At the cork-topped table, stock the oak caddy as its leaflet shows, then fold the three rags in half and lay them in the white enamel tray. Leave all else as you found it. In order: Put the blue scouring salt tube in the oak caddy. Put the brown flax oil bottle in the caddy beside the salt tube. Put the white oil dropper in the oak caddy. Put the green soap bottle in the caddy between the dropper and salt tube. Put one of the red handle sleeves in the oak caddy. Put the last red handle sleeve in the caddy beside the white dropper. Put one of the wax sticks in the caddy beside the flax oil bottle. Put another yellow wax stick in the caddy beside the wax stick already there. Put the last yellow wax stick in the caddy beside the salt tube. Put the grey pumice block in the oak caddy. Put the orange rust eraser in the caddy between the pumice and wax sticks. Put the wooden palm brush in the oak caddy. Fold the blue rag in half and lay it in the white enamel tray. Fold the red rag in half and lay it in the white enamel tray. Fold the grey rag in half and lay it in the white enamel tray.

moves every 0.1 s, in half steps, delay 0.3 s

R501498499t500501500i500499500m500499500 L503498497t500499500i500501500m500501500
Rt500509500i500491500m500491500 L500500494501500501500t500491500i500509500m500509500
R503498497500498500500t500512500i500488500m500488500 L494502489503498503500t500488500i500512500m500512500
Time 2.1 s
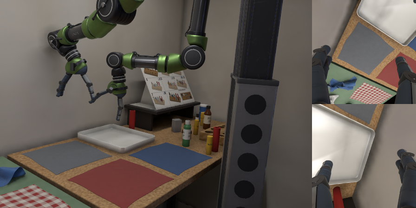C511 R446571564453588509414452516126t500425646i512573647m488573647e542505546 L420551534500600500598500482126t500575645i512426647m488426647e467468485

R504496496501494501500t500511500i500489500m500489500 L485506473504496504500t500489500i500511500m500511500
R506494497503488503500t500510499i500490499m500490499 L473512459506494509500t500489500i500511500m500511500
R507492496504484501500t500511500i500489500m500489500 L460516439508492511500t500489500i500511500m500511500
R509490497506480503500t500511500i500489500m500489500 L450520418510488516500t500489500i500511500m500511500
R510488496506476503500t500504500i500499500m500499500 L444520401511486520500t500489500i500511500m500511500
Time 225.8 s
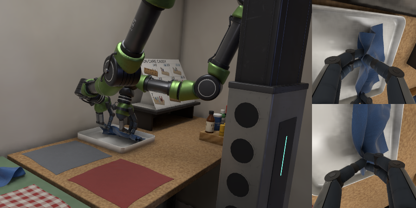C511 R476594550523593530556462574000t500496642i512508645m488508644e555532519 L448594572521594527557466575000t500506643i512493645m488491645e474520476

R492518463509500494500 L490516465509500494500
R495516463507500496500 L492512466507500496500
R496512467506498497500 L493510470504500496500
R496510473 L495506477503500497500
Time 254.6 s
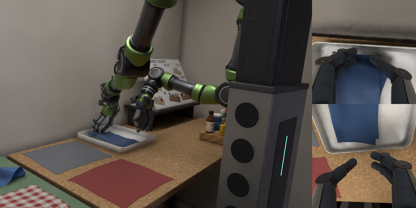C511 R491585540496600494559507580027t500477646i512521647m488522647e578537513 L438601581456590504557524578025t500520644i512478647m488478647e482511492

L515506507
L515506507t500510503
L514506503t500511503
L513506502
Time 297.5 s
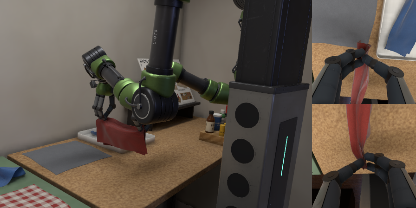C511 R489568487497600496559505581000t500492643i512509645m488510645e584538509 L450567516491599504559502580000t500504642i512493645m488493644e500537438

R449504550 L450498552
R450504552504500501500 L450498552503500506500
R450504552504500501500 L451500553
R451504553506500500500 L453500555501500504500
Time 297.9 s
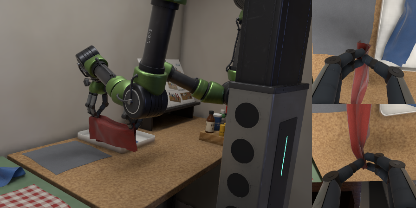C511 R481569494497600497559504581000t500492643i512509645m488510645e576537509 L443567524489599505559502580000t500504642i512493645m488493644e493535446

R453504555 L453500555501500504500
R453504555504500501500 L453500555
R454504553504500501500 L456500555503500506500
R457504551 L457500553
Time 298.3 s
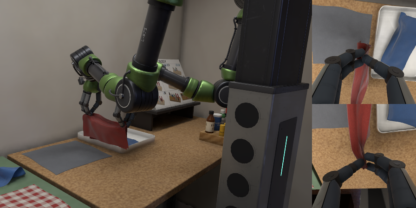C511 R473570503496600500559502581000t500492643i512509645m488510645e567536510 L434568532487599506559503580000t500504642i512493645m488493644e486533454

R460502548 L461498549
R466502542503500500500 L466498542503500503500
R471502534 L473498532
R481502524 L481500524
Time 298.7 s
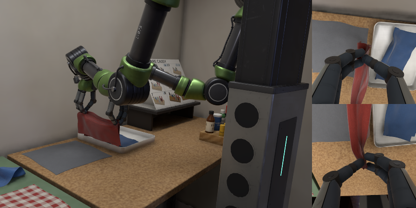C511 R465571512496600501559501581000t500493642i512509645m488510645e560534513 L426568541485599507559504580000t500505642i512493645m488493644e480529461

R489500514501500501500 L487498515
R496498507 L494498508500500503500
R500498503501500501500
hold
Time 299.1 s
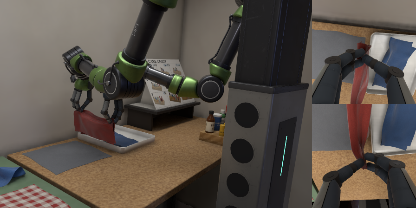C511 R460572517497600502559500581000t500493642i512509645m488510645e556533514 L422568547484599507559503581000t500505642i512493645m488493644e477526465

hold
hold
hold
hold
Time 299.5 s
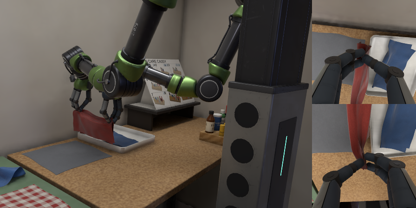C511 R459572518496600503559500581000t500492642i512509645m488510645e555533514 L421568548483598507559504580000t500505642i512493645m488493644e476526465

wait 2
R503500500 L503500500
R504502501 L506502503
R508506506 L508506506
R511510511499500501500 L511510511
R515514516 L514514514499500501500
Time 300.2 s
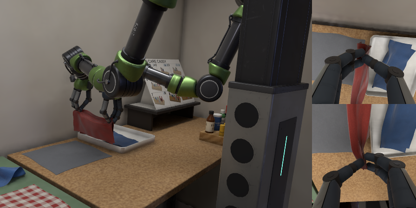C511 R459572518496600503559500581000t500492642i512509645m488510645e555533514 L421568548483598507559504580000t500505642i512493645m488493644e476526465

R518518519497500503500 L517518520
R521522524497500503500 L521520524497500503500
R524524527496500504500 L524522527496500504500
R525524529496500504500 L524522530496500504500
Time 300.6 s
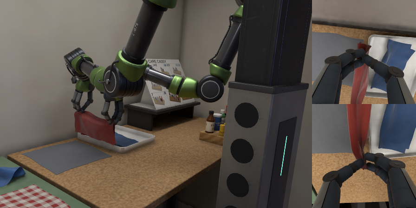C511 R461574520495600502559501581000t500492642i512509645m488510645e558533515 L423571550483598507559505580000t500505642i512493645m488493644e477526466

R527524530496502504500 L525522531494500506500
R524522530494502506500 L525522531494500506500
R524522530493502504500 L527522530494500506500
R525522529493500504500 L527522530496502504500
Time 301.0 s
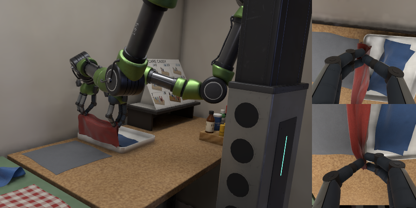C511 R465578525493600500559504581000t500493642i512509645m488510645e561534515 L426575555481598504559508580000t500505642i512493645m488493644e478525469

R525522529491502506500 L525524529496502504500
R525524529493502507500 L524524530496502504500
R524524527493502507500 L524524530494502506500
R524524527491502506500 L524524530494502506500
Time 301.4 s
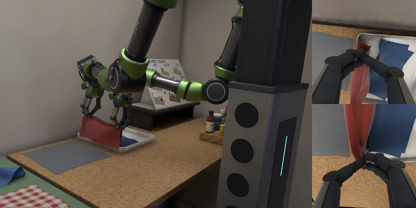C511 R468582530491599495560509580000t500493642i512509645m488509645e565535516 L430579560479598501559512580000t500505642i512493645m488493644e479523473

R522524526490502507500m500487495 L524526527494502506500
R522526526490502507500 L524526527494502506500
R521526524490502507500 L522528526496502507500
R521526524490502507500t500514493i500488495 L522528526496502507500
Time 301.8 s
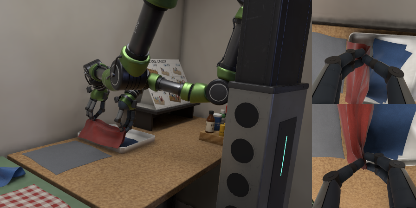C511 R472586535487599491560515578000t500493642i512509645m488509645e568536517 L433583565476597498560517578000t500505642i512493645m488493644e480521477

R521526524489502506500 L522528526496502507500
R521526524487500507500m500487494 L522528526496502507500
R521526524487500507500 L524528527494502506500
R520526526489500508500 L522528526494502506500
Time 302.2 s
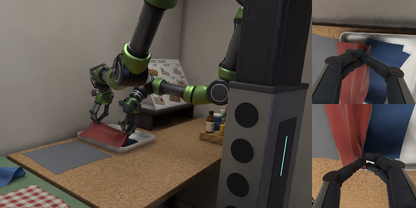C511 R475591539482597484560523576000t500492643i512509644m488509645e570536517 L437589570472596494560522577000t500505642i512493645m488493644e481518482

R520526526489502508500 L522528526494502506500
R520524523489502508500 L521526524494502506500
R518520521489502508500 L520524523494502506500
R517516517490502507500 L517520520496502504500
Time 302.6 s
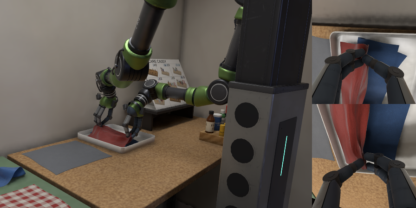C511 R478595543479595478559531574000t500492643i512509644m488509645e571536519 L440593574469595492560526576000t500505642i512494645m488493644e481514488

R514514514493500504500 L514516514496502504500
R508510509494500503500 L511510509
R506506506 L510506504
R504502501
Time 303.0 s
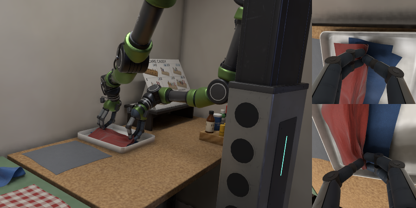C511 R480598546475593472559538572000t500492643i512508644m488509645e571536520 L443597578467594489560530574000t500505642i512494645m488493644e481507496

hold
hold
L500496497
hold
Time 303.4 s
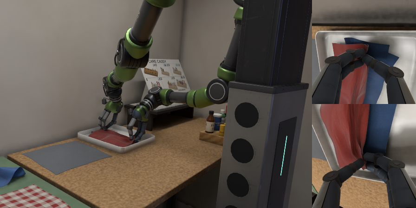C511 R481599547474592471558539571000t500492643i512508644m488509645e570536521 L444598579466593488560531574000t500505642i512494645m488493644e481504498

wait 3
R500498497 L500496494
hold
L500496494
hold
hold
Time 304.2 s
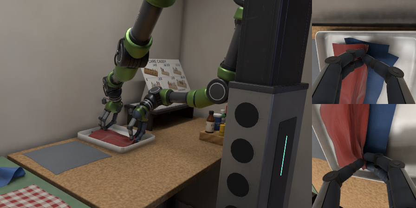C511 R481599547474592471558539571000t500492643i512508644m488509645e570536521 L444598579466593489560531574000t500505642i512494645m488493644e481504498

hold
Rt500513494i500490496m500489495 Lt500491496i500508496m500507497
R501498499t500512495i500491497m500489496 Lt500493497i500507497m500506498
R503498500t500508497i500494498m500493497 L503496497t500497499i500504498m500503499
R504496501t500499500i500501500m500500499 L504496499501500499500t500505502i500497501m500497501
R504496504501500499500t500492502i500506501m500505501 L504496501503500497500t500510503i500492502m500493502
R506496506t500490502i500507501m500507501 L504496501t500511503i500492502m500492502
R506496506503500497500t500490502i500508501m500508501 L504496501506500497500t500510502i500492501m500492501
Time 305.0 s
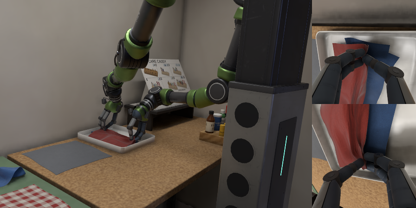C511 R481599547474592471558539571000t500492643i512509645m488509645e570536521 L444598579466593489560531574000t500506643i512493645m488492645e481505498

R506496506 Lt500505501
R506496506503500497500t500496500i500504500m500505500 L504496499t500505500i500495500m500495500
Rt500496500i500505500m500505500 L504496499503500497500t500504500i500496500m500496500
R503496503 Lt500505500i500495500m500495500
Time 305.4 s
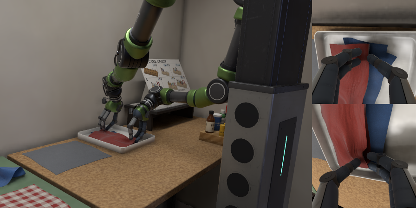C511 R482598548475593472559538572017t500482645i512516646m488516646e570536521 L444597579467594490560529574015t500517645i512485647m488485646e481506497

L503496500
R503498500t500499500 L501496499
hold
hold
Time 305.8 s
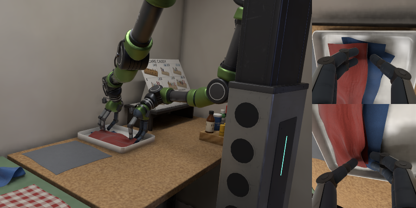C511 R482598549476593473559536572026t500478645i512521646m488521646e570536521 L445597580469595492561527575026t500522646i512480647m488479646e481506497

hold
R500492497504500499500 L501492496501502499500
R500484497506500497500 L501484496503502497500
R500468497510502493500 L500470492507500496500
R499456493514502489500 L499456487510500493500
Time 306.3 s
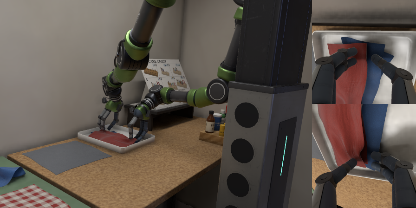C511 R483598550476593473559536572027t500477645i512522646m488522646e571536521 L445597580469595492561527575028t500523646i512478647m488478646e481506497

R489442480521500485500 L492446474513500490500
R478438466524500482500t500499500i500501500m500501500 L481442460513500487500t500501500i500499500m500499500
R462450447521500485500 L464454443511500489500
R451468433516500487500t500498500i500502500m500502500 L454470430t500502500i500498500m500498500
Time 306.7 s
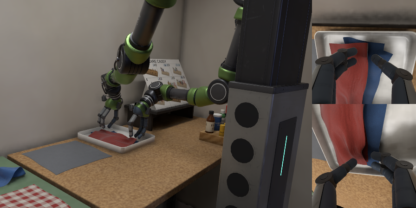C511 R482592549481596480561528574028t500477645i512522646m488522646e572536519 L445591579472596497562521576028t500523646i512478647m488478646e482513490

R443484425511500492500t500498500 L446486422504500493500
R440494419507500493500t500497500i500502500m500503500 L443494419503500494500t500502500i500497500m500498500
R438498417506502494500t500498500m500502500 L441498420503500494500i500498500
R438500417506502494500t500498500i500502500m500502500 L441498420t500502500i500498500m500498500
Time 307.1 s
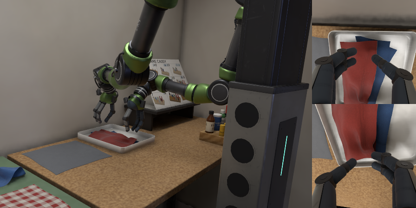C511 R477586541488599490563515576030t500476645i512523646m488523646e569536517 L439586571477597502563514576031t500525646i512477647m488477646e481521478

R438498417509500494500 L443500419501500496500m500498500
R440500419509500494500m500501500 L443500419501500496500i500499500
R440500419509500494500 L443500419503500494500
R440500419507500496500 L443500419
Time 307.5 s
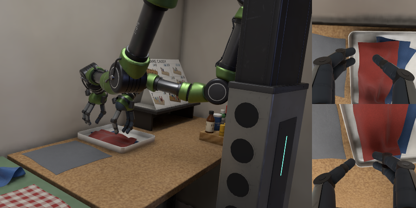C511 R466586527493600495564509576035t500473646i512526646m488526646e563535516 L429585556480598504564510577036t500527646i512474647m488474647e479525470

R438500417507500496500 L441500420504500496500
R440502419507500496500 L443502422
R441508420506500494500 L443510422501500496500
R441518423506500494500 L444520423500500494500
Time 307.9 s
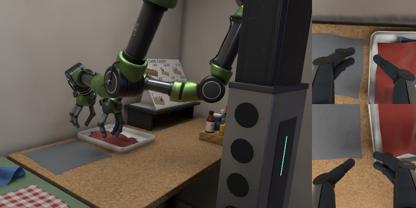C511 R457586515496600499564504577036t500473646i512526646m488526646e555533514 L420586545482598505564508577037t500527646i512474647m488474647e477527463

R441530429503500494500 L445532430500500494500
R444542434 L448542436499500496500
R452544446500500497500 L455544449499500496500
R464540457 L464540457497500497500
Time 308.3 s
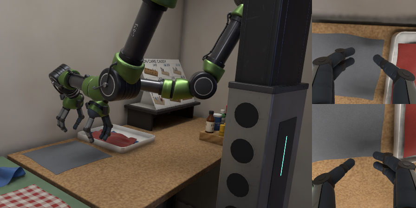C511 R447588502499600502564498577036t500473646i512526646m488526646e543528510 L411588532485599506564505577037t500527646i512474647m488474647e473527458

R476530470499500499500 L476530470497500497500
R486520480 L486520480
R494510489
hold
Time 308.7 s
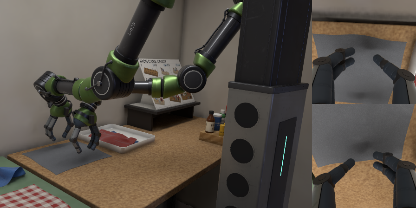C511 R439595494502600503564497577036t500473646i512526646m488526646e534523507 L403595523488599506564503577037t500527646i512474647m488474647e469526457

hold
hold
hold
hold
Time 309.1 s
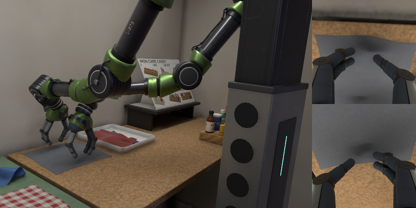C511 R437597492502600502564497577036t500473646i512526646m488526646e532521507 L402597522488599505564504576037t500527646i512474647m488474647e468525457

R503498503
L503498503
hold
R504498501
hold
L503498500
hold
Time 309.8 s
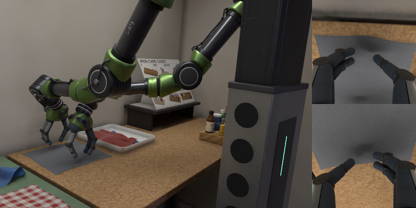C511 R437597492502600502564497577036t500473646i512526646m488526646e532521507 L402597522488599505564504576037t500527646i512474647m488474647e468525458

hold
R503502500 L503500500
R503506500 L503504500
R503512500 L503510500
R501518499 L503518500
R501522499 L503522500
R503524500500502500500 L503522500
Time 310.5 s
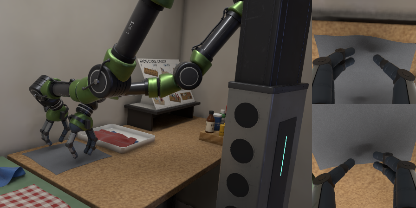C511 R437598492502600502564497577036t500473646i512526646m488526646e532521507 L402598522488599505564504577037t500527646i512474647m488474647e468525458

R503518500 L501518501
R503512500 L501512501
R503506500 L503506500
hold
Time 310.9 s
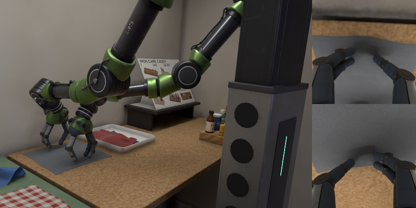C511 R437602492502600502564497576036t500473646i512526646m488526646e531520507 L402601522488599505564504577037t500527646i512474647m488474647e467524458

hold
hold
hold
R503500500t500499500 L501500499
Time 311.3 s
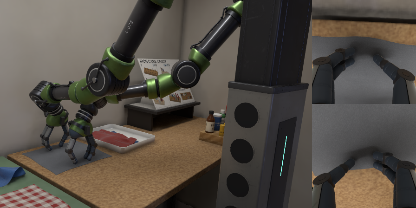C511 R437603492502600502565497576036t500473645i512526646m488526646e530520507 L402603522488599505564504576037t500527646i512474647m488474647e466524459

R503502500 L501502499
R503504500 L500506500
R503504500 L501508501
L500510500
R503506500 L500508500
hold
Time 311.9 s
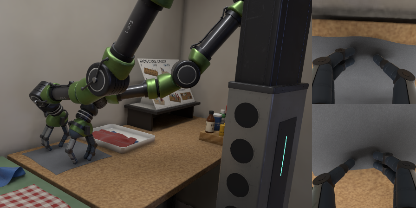C511 R437603492502600502565497576036t500473645i512526646m488526646e530520507 L402603522488599505564503576036t500527645i512474647m488473647e466524459

L500506500
Rt500498501 Lt500501501
R504506501
Rt500497501
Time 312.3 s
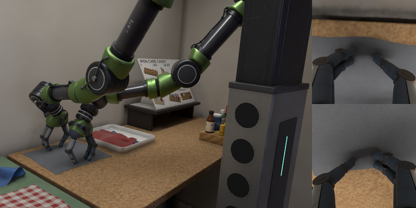C511 R437603492501600502565498576035t500473645i512526646m488526646e530520507 L402603522489599506564503576036t500527645i512474647m488473646e465523459

R504508501 Lt500502501
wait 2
Lm500501501
Rt500496502
hold
L503506500
R504506501t500499501 Lt500500501i500501500m500501500
Rt500503499i500497499m500497499 L503506500500500500500t500496499i500504499m500504499
Rt500502500i500497500m500497500 Lt500492498i500507498m500507498
Rt500505499i500497500m500497500 Lt500487496i500510497m500511497
R504506501t500502501 Lt500484495i500511497m500514496
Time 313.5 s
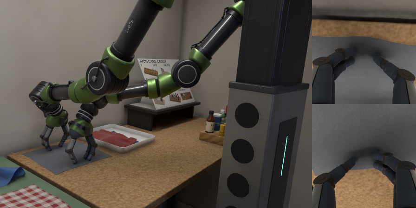C511 R437603492501600501565498576035t500474646i512526646m488526646e530520507 L402603522488599505564503576036t500527646i512474647m488474647e465524459

Rt500503500i500498500m500498500 Lt500485494i500511497m500517496
Rt500509497i500494498m500493498 Lt500492498i500507499m500512498
Rt500501500i500499500m500499500 L503502503t500510505i500494503m500497503
Rt500506498i500496499m500496499 L501502501t500512506i500492504
